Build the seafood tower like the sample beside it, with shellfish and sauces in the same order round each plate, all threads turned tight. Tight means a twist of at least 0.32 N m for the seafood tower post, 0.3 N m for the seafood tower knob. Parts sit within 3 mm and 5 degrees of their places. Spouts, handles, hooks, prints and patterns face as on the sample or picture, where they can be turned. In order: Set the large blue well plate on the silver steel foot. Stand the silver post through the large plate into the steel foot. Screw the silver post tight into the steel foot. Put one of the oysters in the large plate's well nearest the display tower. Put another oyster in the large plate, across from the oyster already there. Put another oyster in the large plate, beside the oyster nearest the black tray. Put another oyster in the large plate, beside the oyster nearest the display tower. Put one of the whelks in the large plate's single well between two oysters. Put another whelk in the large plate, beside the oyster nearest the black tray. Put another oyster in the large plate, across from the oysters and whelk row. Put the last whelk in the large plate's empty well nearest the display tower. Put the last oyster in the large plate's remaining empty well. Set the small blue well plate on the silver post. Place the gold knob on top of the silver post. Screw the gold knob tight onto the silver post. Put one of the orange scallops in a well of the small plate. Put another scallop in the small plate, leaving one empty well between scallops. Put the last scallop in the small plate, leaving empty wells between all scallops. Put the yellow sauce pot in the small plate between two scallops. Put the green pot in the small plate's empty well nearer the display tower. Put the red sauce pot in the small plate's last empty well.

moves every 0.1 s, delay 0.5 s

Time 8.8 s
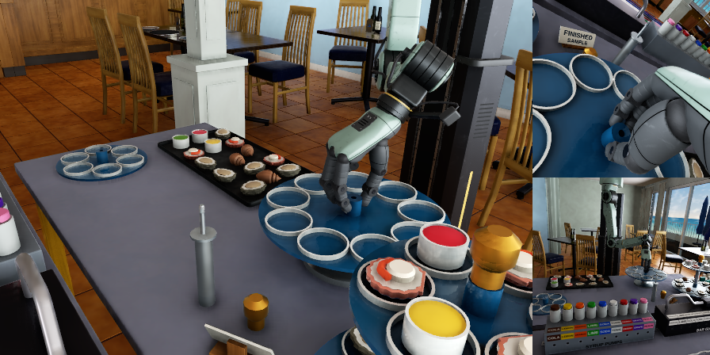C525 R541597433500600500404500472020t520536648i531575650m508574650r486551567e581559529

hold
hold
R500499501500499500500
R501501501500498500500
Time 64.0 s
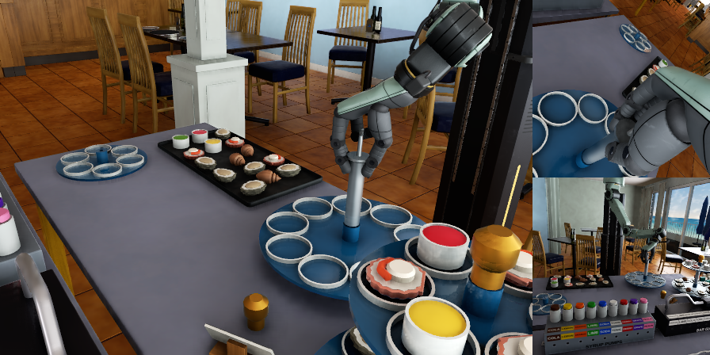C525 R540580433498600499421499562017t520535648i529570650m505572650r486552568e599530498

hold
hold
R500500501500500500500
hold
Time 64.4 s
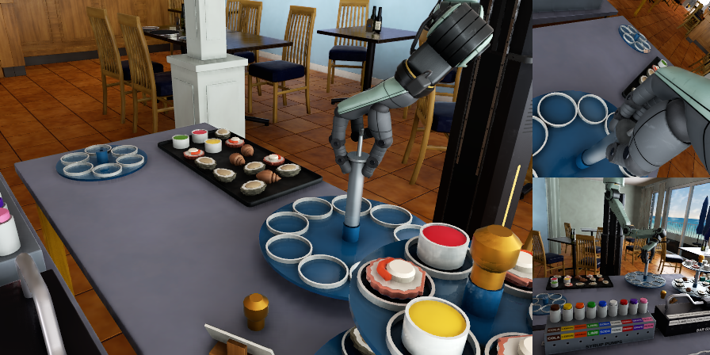C525 R540580433497600499422498562018t518534648i529569650m509573650r486552568e599530498

hold
hold
R504500503500498498500t501528491i499485494m499482492
R506500504501496497500t500511497i500494498m500493497
R506500504501494497500t499500500i499500500m500499500
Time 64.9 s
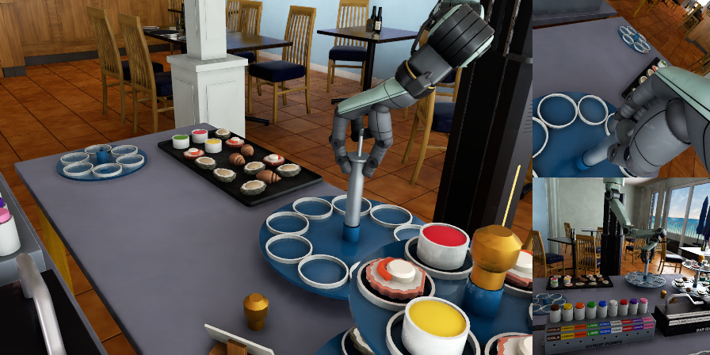C525 R540580432496600499422498562017t517534648i529568650m508573650r486552568e599530498

R505500504500492498500t498499500i499500500m500501500
R505500504500484499500i499500500
R505501503501475500500t498499499i499500499m500500499
R504501503501467500500t498497500i499500499m500502500
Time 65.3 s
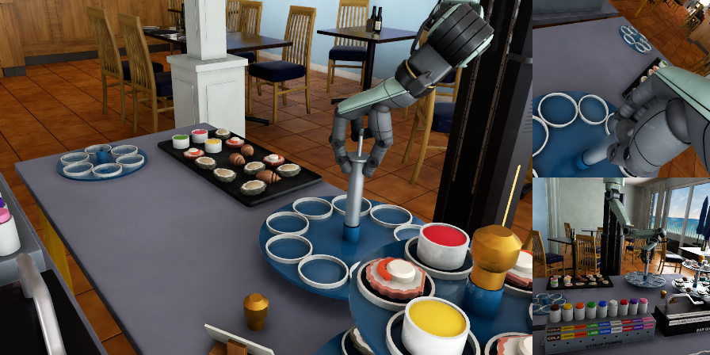C525 R540580433498600499421499561018t518534648i530568650m508573650r486552568e599530498

R502501502500461499500t500494500i499504498m500507499r500499503
R502501501500460500500t501497500i499507498m500508499r501497507
R502501500500462500500t502500500i499507498m500505499r501497508
R501500500500463500500t502502501i500505499m500501500r500498507
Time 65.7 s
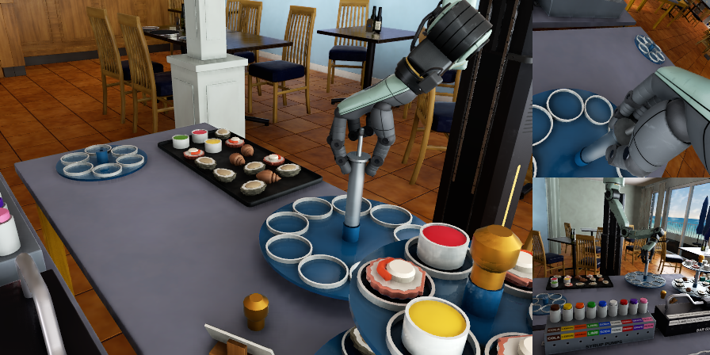C525 R541580433499600499410500544023t517532648i531573651m508576651r486552568e601533502

R500500500500465500500t502503500i501501500m500498500r500500505
R500501500500466500500t501502500i501499501
R500501500499467500500t501501500i501498501m500499500r500500502
R500500500499467500500
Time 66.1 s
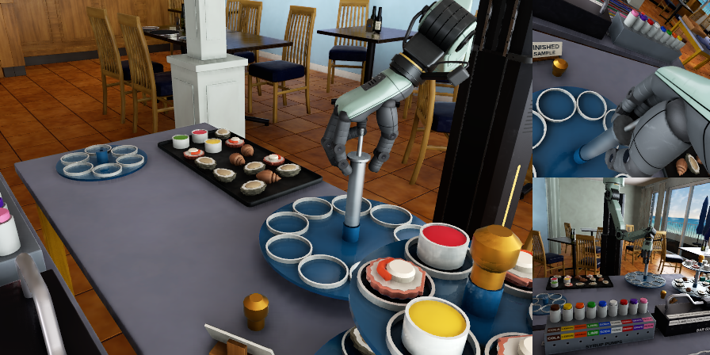C525 R542580434500600500401500489034t517528648i530580649m508582650r486549572e604542516

R500500501500467500500
R500500501500467500500
R500500500500467500500
R500500500500467499500
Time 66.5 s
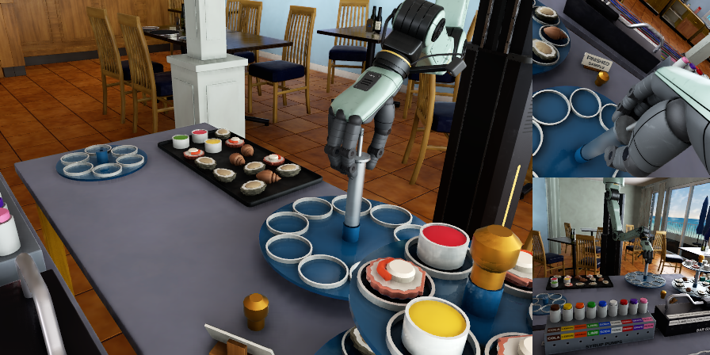C525 R542580433500600501420500440032t519531648i530582649m508581650r487549579e605546526

R500500500500466499500
R500500500500465500500
R499500499500464500500
R499500500500463499500
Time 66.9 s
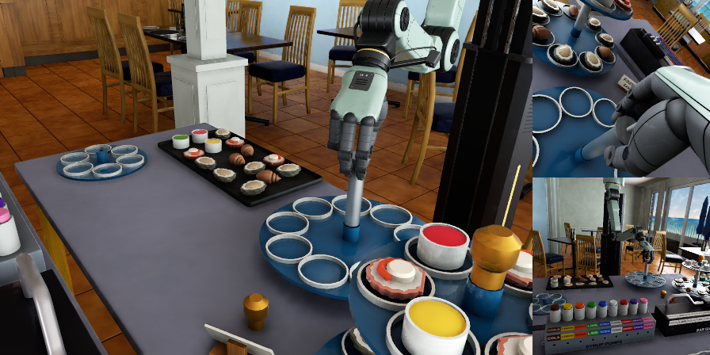C525 R542580434499600500459500409031t519531648i531581650m508581650r486548579e601546529

R500500500500461499500
R500500500500461499500
R500499500501461499500
R500499500501461500500
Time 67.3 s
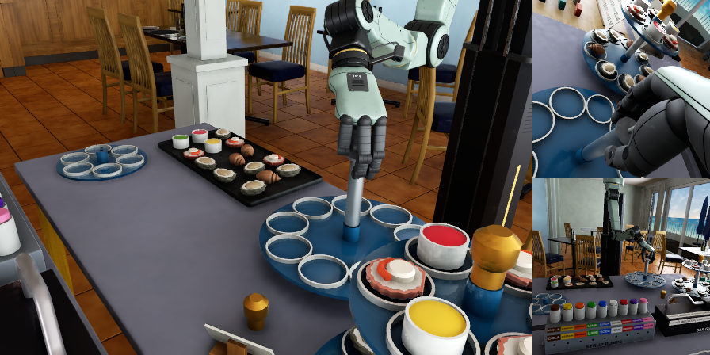C525 R542580433499600500510500401031t519531648i531581650m508581650r486548579e593543526

R500499500501463500500
R501499500501466500500
R501499500501469500500
R500499500500473500500
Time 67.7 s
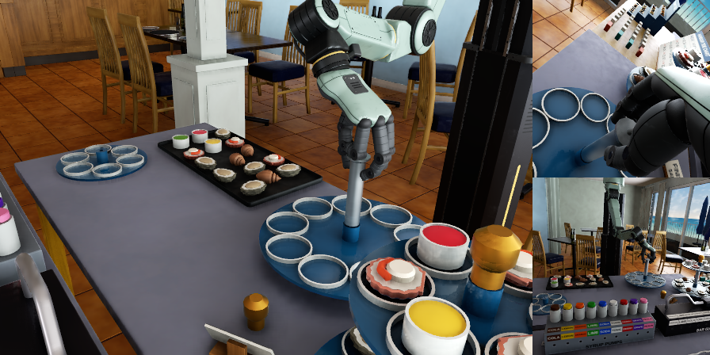C525 R542580433499600499564500424031t519531648i531581650m508581650r486548579e580534516

R500499500500478500500
R500499500501488500500
Rt499501500
R500500500500500500500
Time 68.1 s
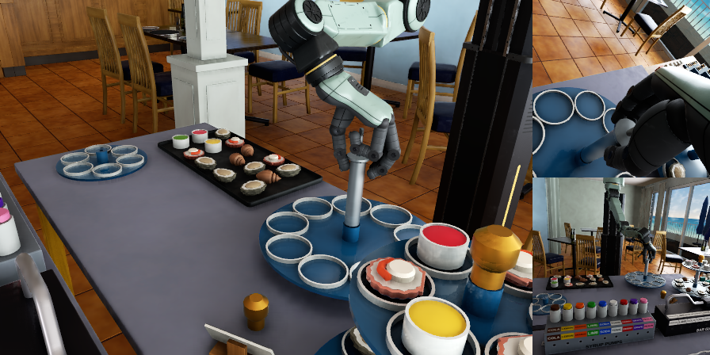C525 R542580433499600500595500469031t520531649i531581650m508581650r486548579e571519503

hold
Rt499500500i500499500m500498500
R501500500500502500500i500496500m500495500
R501500499500504500500i500496500
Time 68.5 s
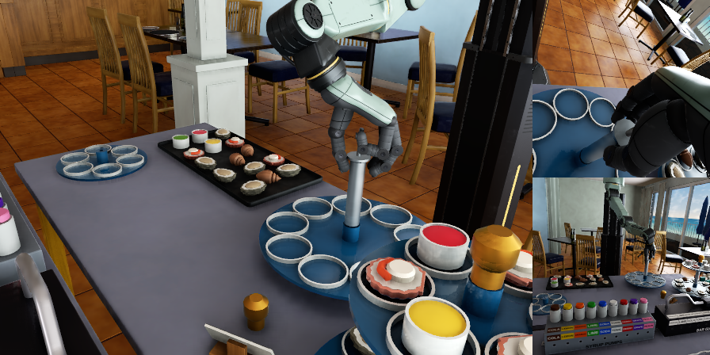C525 R542580434500600500600500495032t520530649i531581650m508581650r486548579e567508494

R500500500500507500500i500496500m500495500
R500500500500511500500i500496500m500495500
R500501500500519500500i500496500m500495500
R500500500500527500500i500496500m500495500
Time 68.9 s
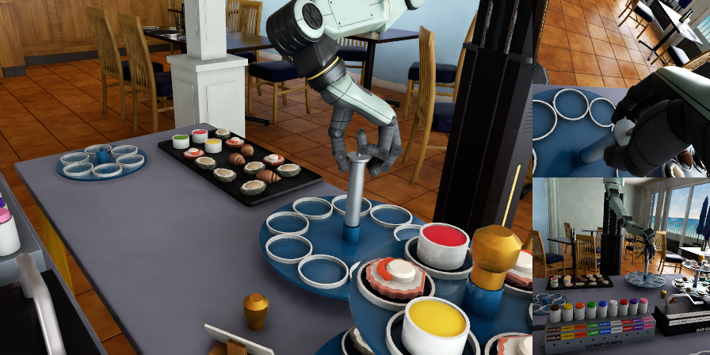C525 R542580434500600500600500494031t520530649i531581650m508580650r486548579e566508494

R500500501500532500500i500495500m500499500
R499500501499535500500i500495500
R499501501499536500500i500495500m500500499
R499501501500539500500t501503500i500499500m500498499
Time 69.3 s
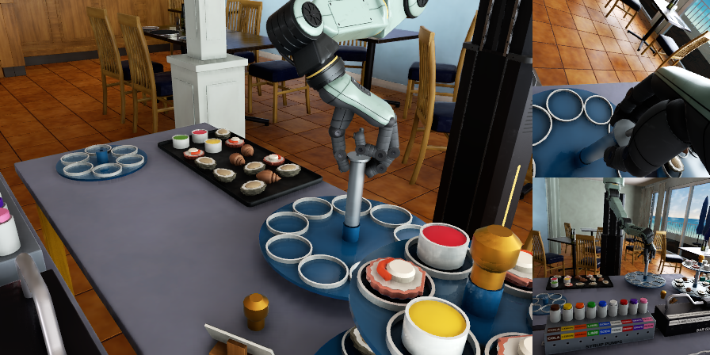C525 R542580433500600500598500480026t519530649i531575650m508574650r486548579e568512497

R499501500500541500500t502518496i499494497m499490496r500500498
R498501500499541501500t503531490i497488494m499483492r500500496
R498500500499539501500t504538485i497483493m498478490
R498500501500537501500t503536486r500500496
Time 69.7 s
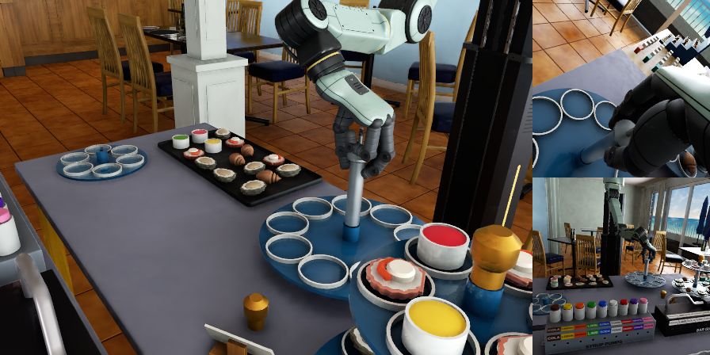C525 R542580433500600500576500435023t519530649i531570650m508574651r486548579e574526509

R498500501500536500500i497483493m498477489r500500497
R498500501500534501500r500500497
R498500502500533501500r500501497
R498500502501532500500
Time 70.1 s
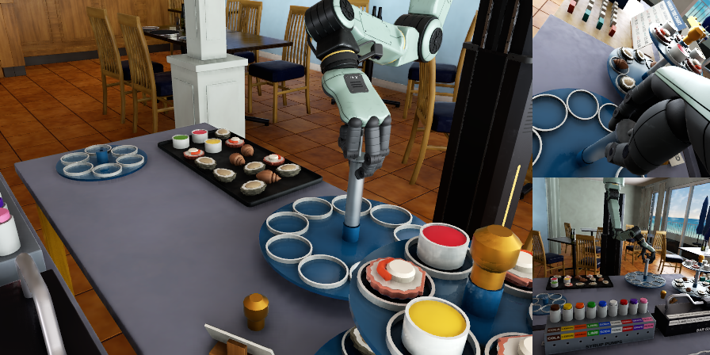C525 R542580433500600500532500405018t520535648i531568649m509575650r486548577e586539521

R498500503501532500500r500501497
R499500503501532501500
R499500504501532500500t502534486r500501497
R499500504501532500500
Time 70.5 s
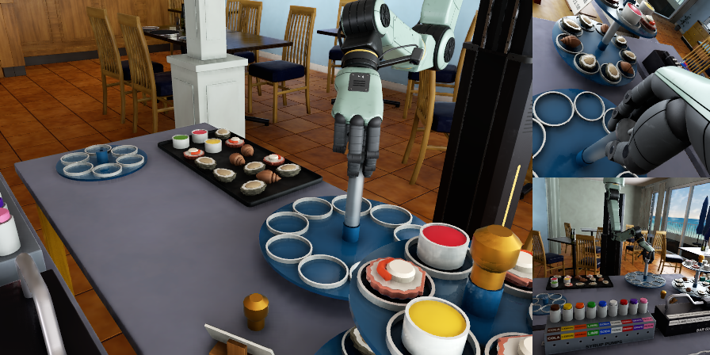C525 R542580433500600499471499404016t520536648i532567649m508575651r486548573e597545528

R499500504502533500500
R500500505502534499500r500501499
R500500505502535499500
R501500505502536499500
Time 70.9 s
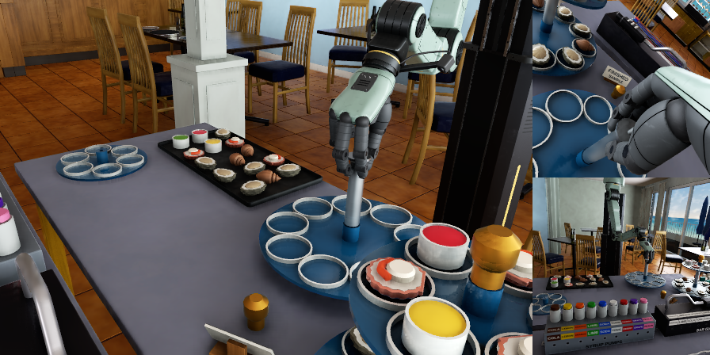C525 R542580432500600498430499429016t521537648i532567649m508575651r486550569e603546529

R501500505501538499500
R502500506501540499500
R502500506502541499500
R503500505502536498500t500533487
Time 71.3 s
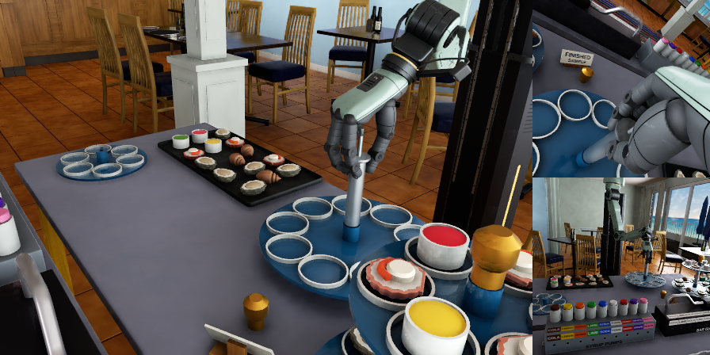C525 R542580432499600498404499473016t521537648i532568649m508575651r486551567e605545523

R504500505501528498500
R504499505501516498500
hold
R505499505501501499500
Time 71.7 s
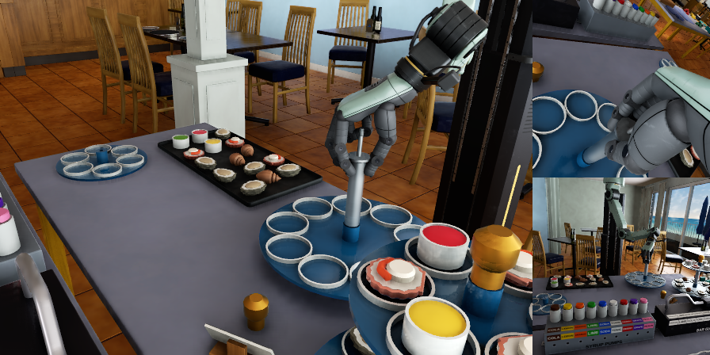C525 R541580432498600498405499531016t522537648i532568649m508575651r486551567e603538510

hold
R501498502500500500500
Rt499533487
hold
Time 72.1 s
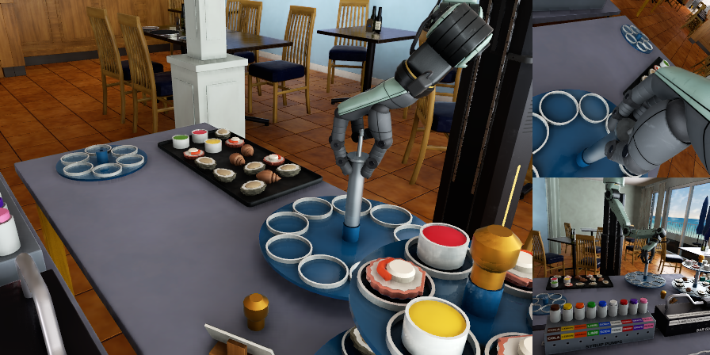C525 R541580432499600499421499561016t521536648i532568649m508575651r486551567e599530498

hold
R500499501500500500500
hold
hold
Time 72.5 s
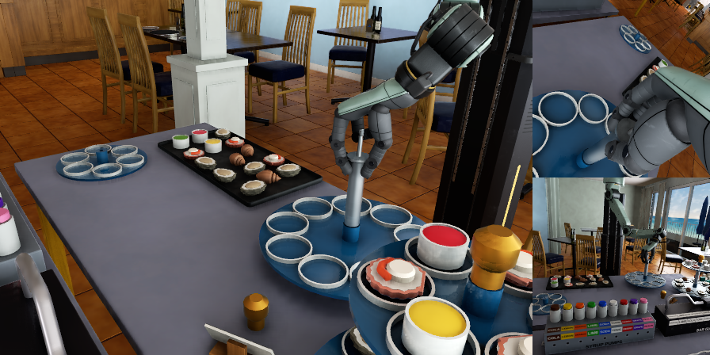C525 R540580432498600499421499562016t521536648i532567649m508575650r486551567e599530498

hold
hold
R500500501500500500500
hold
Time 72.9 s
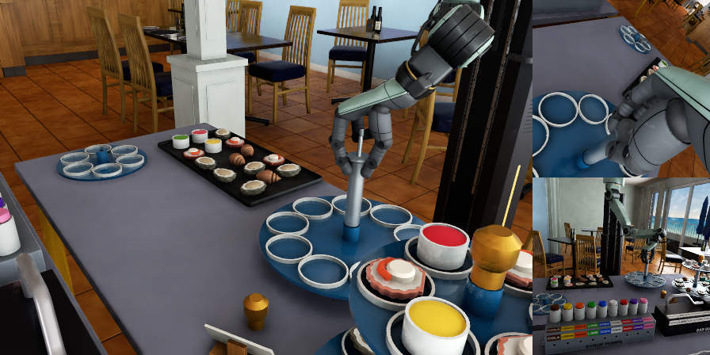C525 R540580432497600499421498562015t520536648i532567649m508575650r486551567e599529498

Rt499534487
hold
R501500501500499499500t499523492i497490496m500484493
R503500504500498498500t500506499i499498500m500496499
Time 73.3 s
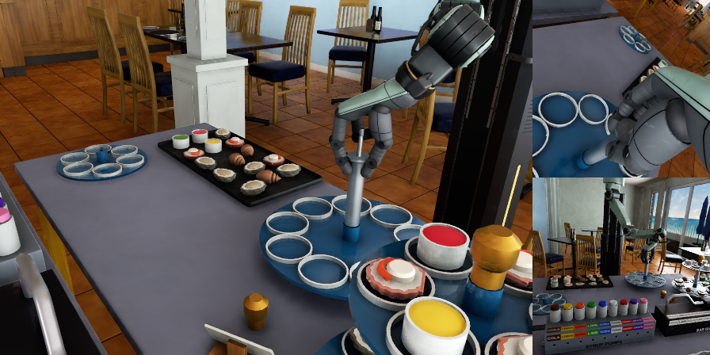C525 R540580432497600499422498562015t520536648i532567649m508575650r486551567e599529498

R505500505501496497500t501500500i500501500m499500500
R505500505501494498500t499500500m499501500
R505500505501491499500t499500499i500500499
R504500504501483499500t498499499i500500499m500501499
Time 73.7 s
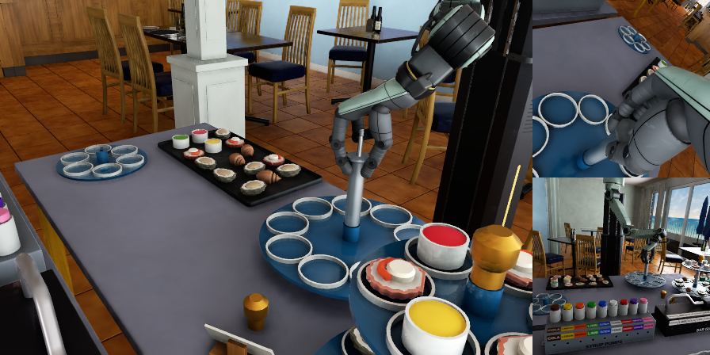C525 R540580432497600499422498562015t520536648i531567649m507575650r486551567e599529497

R503500504500474499500t498497499i499501499m500503499
R502501503500465500500t498493500i500507499m501506499r500498505
R502501502500460500500t499495501i499509500m501504500r500499506
R502500501500460500500t499499501i499509500r500500508
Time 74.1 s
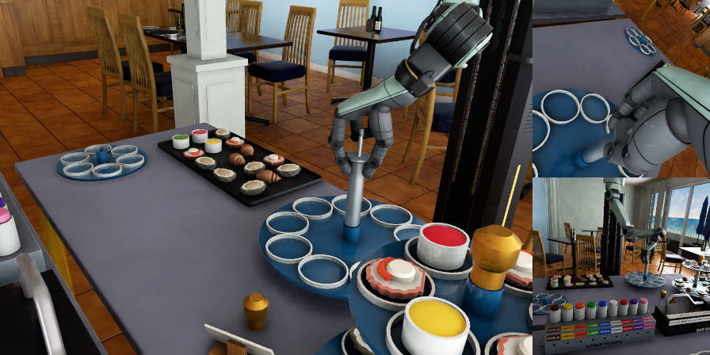C525 R541580433499600499417500556020t522534648i532570650m507577651r486551567e600531499

R501500500500462500500t500502501i498505501r500499507
R500500500500464500500i499500500
R499500500500465501500r500498504
R500500500499466501500i500498500
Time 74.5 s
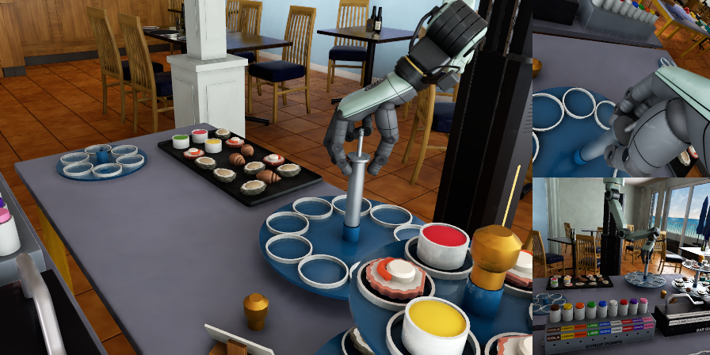C525 R542580433500600500401500516030t520530648i533577649m508581650r486550570e603538509

R500500500499467500500
R500500500500468500500
R500501500500468500500
R500501500500468499500
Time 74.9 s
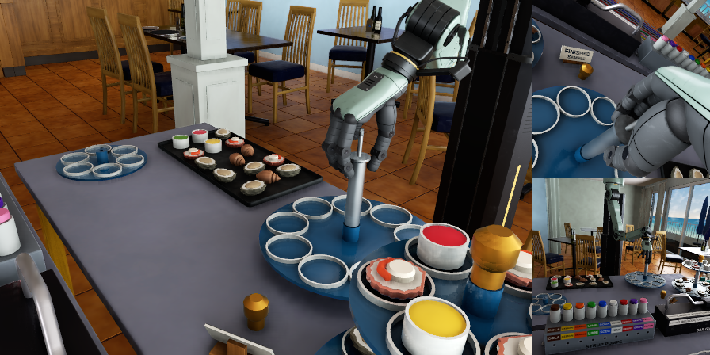C525 R542580433500600500408500460032t520530649i531582650m508582650r486549578e605544523

R500500500500468499500
R500500500500467500500
R500500500500466500500
R500500500500465499500
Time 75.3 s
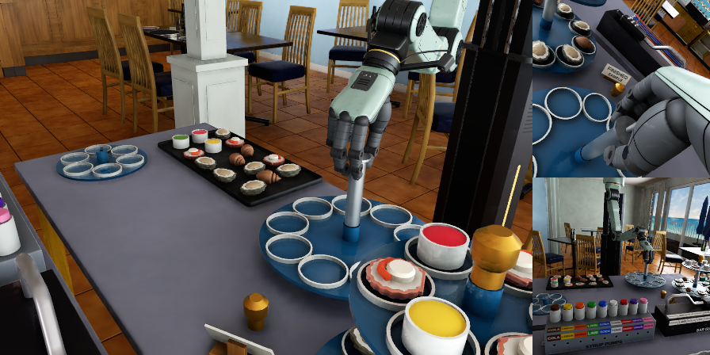C525 R542580433499600500439500421032t520531649i531581650m508582650r486548580e603546529

R499499500500464499500
R499500500500462499500
R500500500500461500500
R500499500500461500500
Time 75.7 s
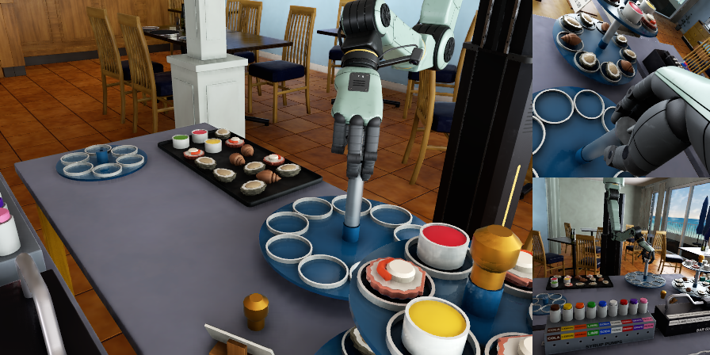C525 R542580433499600500484500401032t520531649i531581650m508582650r486548580e597545528

R500499500501461499500
R500499500501461499500
R500499500501464500500
R500499500501467500500
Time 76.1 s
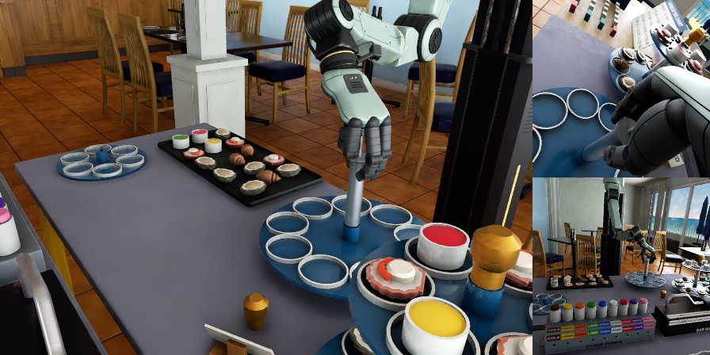C525 R542580433499600500540500408032t520531649i531581650m508582650r486548580e586539521

R500499500501469500500
R501499500500473500500
R501499500500479500500
R500499500500489500500
